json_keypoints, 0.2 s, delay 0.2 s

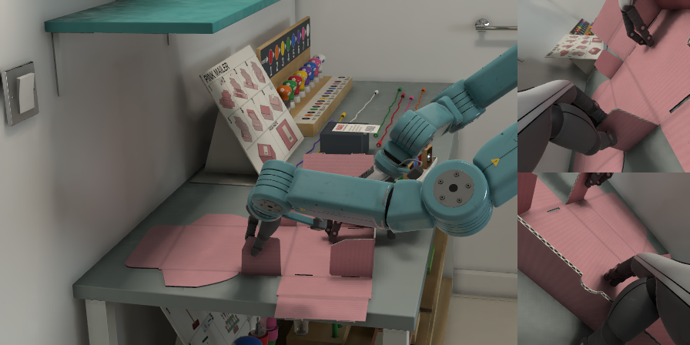R 460 -37 20, -6 -1 -100, 100 5 -6, 96, tips 16 -8 123, 21 106 124, 4 107 125. L 634 138 58, 32 -17 -93, -18 95 -24, 0, tips 15 -40 124, 21 -52 124, 3 -55 126. Base. Camera 331 1531 653, 20 -93 -30, -98 -20 -3
{"right": {"points": [466.8, -35.7, 140.1, 402.1, -40.2, 23.7, 517.7, -34.4, 16.9], "thumb": [15.7, -8.1, 122.5], "index": [21.3, 105.6, 124.3], "middle": [4.3, 106.6, 125.1]}, "left": {"points": [596.2, 158.6, 170.0, 632.6, 147.2, 55.7, 636.2, 128.2, 60.5], "thumb": [14.6, -40.1, 124.2], "index": [20.8, -52.2, 124.4], "middle": [3.5, -55.3, 125.7]}, "base": [0.0, 0.0, 0.000]}

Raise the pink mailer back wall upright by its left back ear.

{"right": {"points": [468.9, -36.0, 128.1, 398.6, -41.2, 15.1, 513.2, -34.5, 2.5], "thumb": [15.4, -8.0, 122.6], "index": [21.6, 105.9, 124.6], "middle": [6.3, 102.4, 126.9]}, "left": {"points": [592.4, 154.9, 179.5, 622.9, 146.8, 63.3, 626.2, 126.9, 67.4], "thumb": [16.8, -54.9, 118.7], "index": [20.1, -45.0, 121.5], "middle": [4.1, -48.4, 122.8]}, "base": [0.0, -0.1, 0.000]}
